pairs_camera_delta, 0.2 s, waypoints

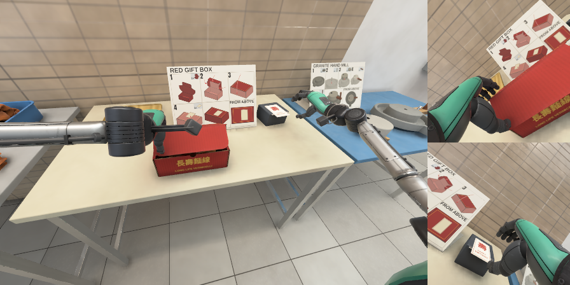R 361 -151 672, -25 9 96, -20 -98 4, 58, tips 15 10 124, 21 83 125, 4 84 125, -12 84 122, -27 88 109. L -153 -12 453, -11 49 86, 15 87 -48, 72, tips 15 -9 125, 21 -99 125, 4 -93 125, -13 -85 122, -27 -85 110. Base. Head -12 32. Camera 468, 3 -75 -66

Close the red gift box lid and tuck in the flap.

R: position x=-1 y=+0 z=-1 grip=-21 thumb thumb_x=+0 thumb_y=+11 thumb_z=+0 index index_x=+0 index_y=-12 index_z=+0 middle middle_x=+0 middle_y=-12 middle_z=+0 ring ring_x=+0 ring_y=-12 ring_z=+0 little little_x=+0 little_y=-11 little_z=+0 | L: position x=+1 y=-1 z=+5 rotation rx=+4.6 ry=-1.4 rz=-0.2 grip=-5 thumb thumb_x=+0 thumb_y=-5 thumb_z=+0 index index_x=+0 index_y=+1 index_z=+0 middle middle_x=+0 middle_y=-2 middle_z=+0 ring ring_x=+0 ring_y=-4 ring_z=+0 little little_x=+0 little_y=+4 little_z=+0 | base forward=+0 left=+0 turn_left=+0.0 | head pan=+0.2 tilt=+0.0
